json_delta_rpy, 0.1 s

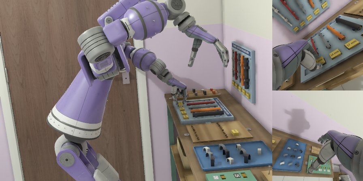R 422 -414 359, 0 0 -100, 96 -29 0, 96, tips 15 -12 123, 21 106 124, 4 106 125, -13 107 122. L 406 281 25, 0 0 -100, -100 1 0, 7, tips 15 -31 124, 15 -63 125, 7 -44 63, -10 -43 56. Base. Camera 154 -1756 626, 1 97 -25, 100 -3 -8

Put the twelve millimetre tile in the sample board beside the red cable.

{"left": {"position": {"x": -0.9, "y": -0.7, "z": -2.8}, "grip": 0.00}}
